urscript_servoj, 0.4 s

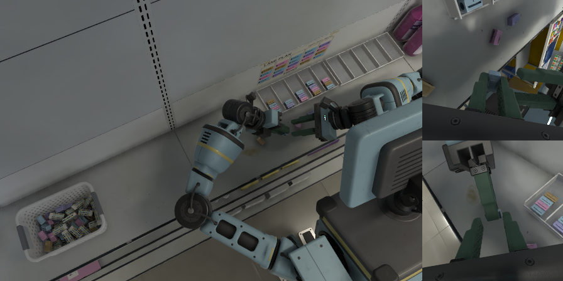R joints 108 28 -71 127 -115 67 -139, 423 50 1099, 37 67 -65, 87 -49 0, 31. L joints 109 42 -76 99 -48 77 26, 440 81 1071, -36 -67 -65, -32 -56 76, 16. Torso joints 431. Base. Camera 177 484 2136, 30 -16 -94, -44 -90 1
servoj([1.8912, 0.4905, -1.2354, 2.2172, -2.0001, 1.1644, -2.4345]) # right
rq_move(184) # right
servoj([1.9017, 0.7392, -1.3326, 1.7295, -0.8423, 1.3381, 0.4523]) # left
rq_move(219) # left
set_torso([0.431])
set_base([0.000, 0.000, 0.0000])

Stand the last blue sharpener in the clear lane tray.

servoj([1.8766, 0.4613, -1.2549, 2.1864, -2.0308, 1.1539, -2.4362]) # right
rq_move(157) # right
servoj([1.9013, 0.7396, -1.3320, 1.7297, -0.8423, 1.3379, 0.4502]) # left
rq_move(228) # left
set_base([0.000, 0.000, 0.0001])
